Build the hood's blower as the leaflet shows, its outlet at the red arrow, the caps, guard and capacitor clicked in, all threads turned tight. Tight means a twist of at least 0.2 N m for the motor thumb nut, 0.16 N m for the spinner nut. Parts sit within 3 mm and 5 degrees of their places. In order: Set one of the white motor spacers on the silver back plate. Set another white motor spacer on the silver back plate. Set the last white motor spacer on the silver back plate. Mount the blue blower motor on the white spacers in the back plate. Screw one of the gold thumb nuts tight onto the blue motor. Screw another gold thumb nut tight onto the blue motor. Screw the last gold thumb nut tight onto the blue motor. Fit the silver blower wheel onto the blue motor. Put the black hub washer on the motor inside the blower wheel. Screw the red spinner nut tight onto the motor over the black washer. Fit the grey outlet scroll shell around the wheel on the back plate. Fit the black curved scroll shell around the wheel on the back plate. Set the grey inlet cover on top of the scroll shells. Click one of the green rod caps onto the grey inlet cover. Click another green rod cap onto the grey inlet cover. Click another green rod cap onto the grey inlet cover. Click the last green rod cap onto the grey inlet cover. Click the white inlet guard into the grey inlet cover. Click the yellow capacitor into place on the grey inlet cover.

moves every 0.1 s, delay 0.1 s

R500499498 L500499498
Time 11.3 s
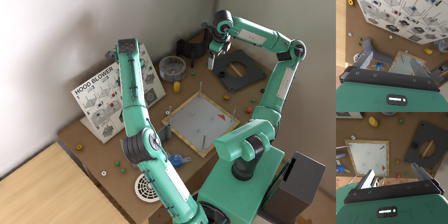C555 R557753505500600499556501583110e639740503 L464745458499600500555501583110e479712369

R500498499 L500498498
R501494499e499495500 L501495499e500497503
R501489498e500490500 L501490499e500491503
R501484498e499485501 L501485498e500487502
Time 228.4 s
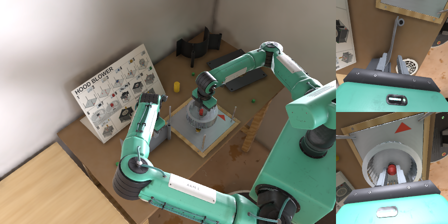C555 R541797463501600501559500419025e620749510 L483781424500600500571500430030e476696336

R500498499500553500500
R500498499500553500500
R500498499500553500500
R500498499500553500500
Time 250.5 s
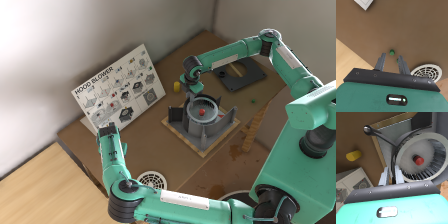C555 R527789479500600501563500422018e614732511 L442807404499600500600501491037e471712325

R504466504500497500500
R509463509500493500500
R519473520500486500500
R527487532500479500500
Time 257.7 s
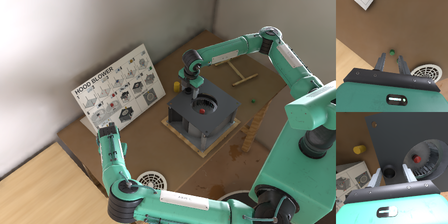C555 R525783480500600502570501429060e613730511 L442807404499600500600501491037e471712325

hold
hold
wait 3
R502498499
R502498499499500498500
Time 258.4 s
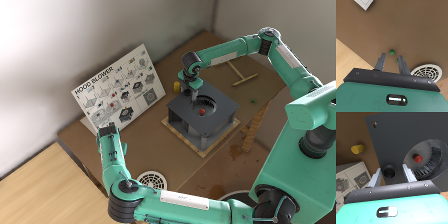C555 R525784479499600501570501428060e612731511 L442807404499600500600501491037e471712325

hold
hold
R501501499e499498500
R501504499
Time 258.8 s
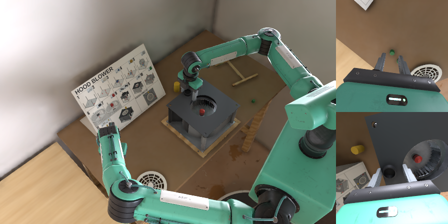C555 R525784479500600501570501428060e612731511 L442807404499600500600501491037e471712325

R501505499
R501505498
hold
hold
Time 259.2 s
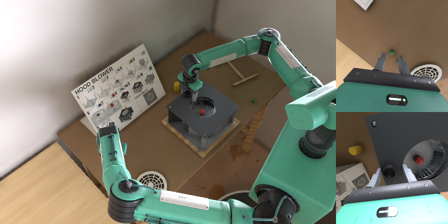C555 R525788479500600501570501428060e612731511 L442807404499600500600501491037e471712325

hold
hold
R501501499
R501504499
R501503499
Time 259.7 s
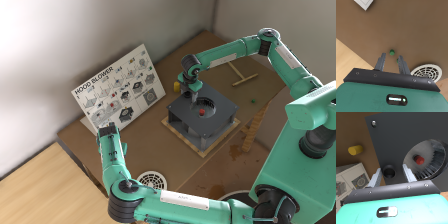C555 R525789479500600501570501429060e612732511 L442807404499600500600501491037e471712325

hold
hold
R501500499500501501510
hold
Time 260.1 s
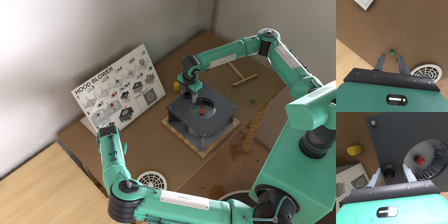C555 R525789479500600501570500428061e612732511 L442807404499600500600501491037e471712325

R501500499500500500500
hold
hold
hold
R501488499 L501508499
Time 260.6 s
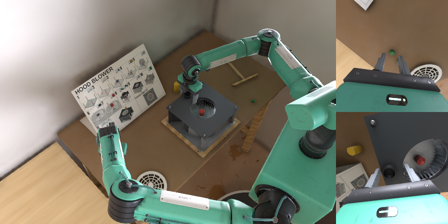C555 R525789479500600501570501428070e612732511 L442807404499600500600501491037e471712325

R503477500 L501517499500499500500
R512475502 L501520499
R523481504 L501517499501500500463
R538488506 L501509500
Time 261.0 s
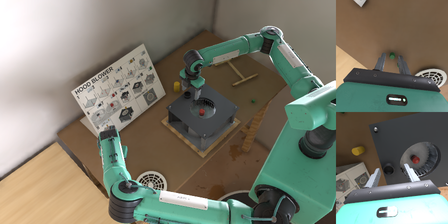C555 R530781480500600501570501428070e617729512 L442815404499600500600501492022e471717326

R549494508 L501501500500500500500
R553499510
R553501510
R553502509500500499500
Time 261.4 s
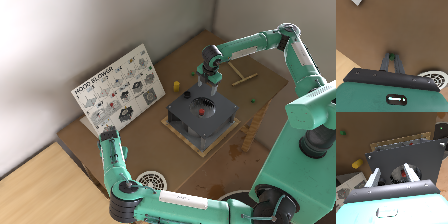C555 R552780484499600501570501428070e640728515 L442816405499600500600501492016e471718326

R553502508
R553503508
R553503509500500499492
R552502509
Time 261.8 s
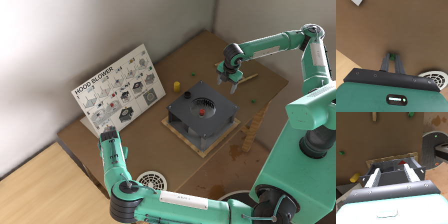C555 R575781488500600501570501428066e665727511 L442816405499600500600500492016e471718326

R552502509500500499487
R552505509
R551509508500500500492
R547518507
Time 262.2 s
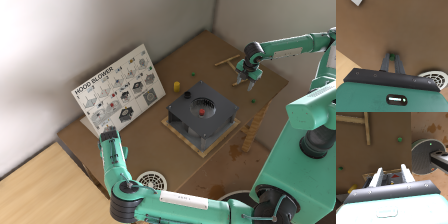C555 R598784491500600501570501428045e690724500 L442816405500600500600500492016e471718327

R541527507500500499492
R530538505
R519544503
R509539501500500500500
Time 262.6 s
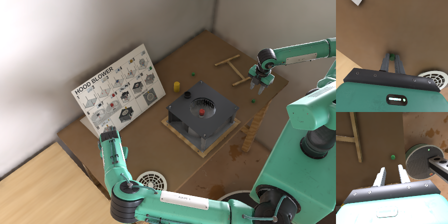C555 R611797494501600500570500428037e701721493 L442816404499600500600501492016e471718327

R503529499
R501515498
hold
hold
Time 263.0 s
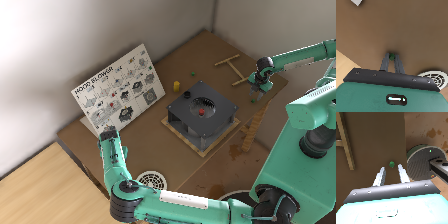C555 R613808494501600500570500428037e700722494 L442816405499600500600501492016e471718327

hold
R500499499
hold
hold
R500499498
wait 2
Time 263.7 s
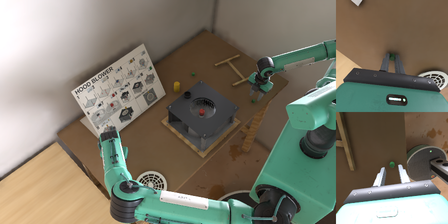C555 R613808494501600500570500428037e700722494 L442816405499600500600501492016e471718327

R500499499
hold
L501495499
L501486500
L508478507
L519474517
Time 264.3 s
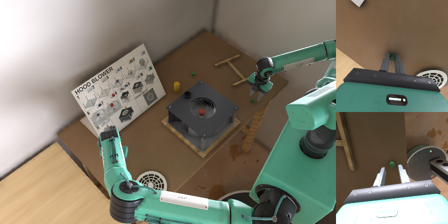C555 R613808494501600500570500428037e700722494 L442813405499600500600501492016e471716326

L528474525
L531476530
L533479531e507487525
L533481531
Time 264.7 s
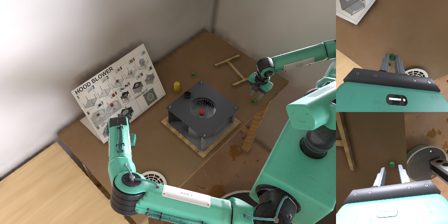C555 R613808494501600500570500428037e700721494 L455801417499600500600501492016e473709334

L534480532
L534481531
L534481531e511492529
R500499499e500504500 L533481532e513491530
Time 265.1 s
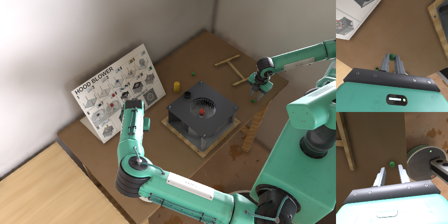C555 R613808494501600500570500428037e699721494 L470793431499600500600501492016e477705346

L533481532e515491531
L534481531e516492531
L533481531
L533482531
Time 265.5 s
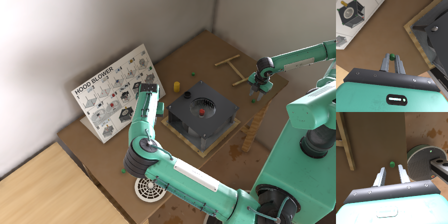C555 R613808494501600500570500428037e700722494 L485785445499600500600501492016e484701358

L532485529
L531487528e520497529
L526493523
L518501516
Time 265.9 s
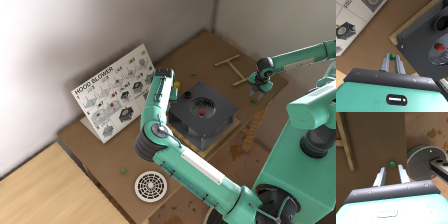C555 R613808494501600500570500428037e700722494 L497780457499600500600501492016e490700367

L510505508
L504503502
hold
hold
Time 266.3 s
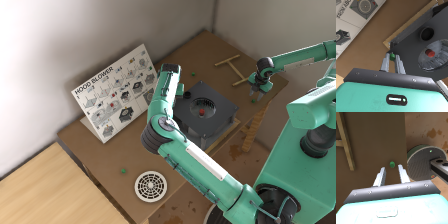C555 R613808494501600500570500428037e700722494 L502781462499600500600501492016e494701372

hold
L500502499
L500506499500499500500
L500507499
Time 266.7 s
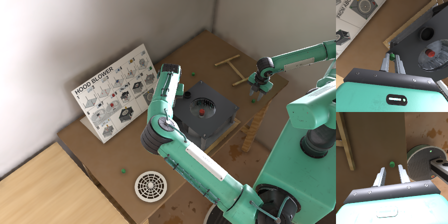C555 R613808494501600500570500428037e700722494 L502782462499600500600501492016e494702373

L500505499
L500503498
hold
hold
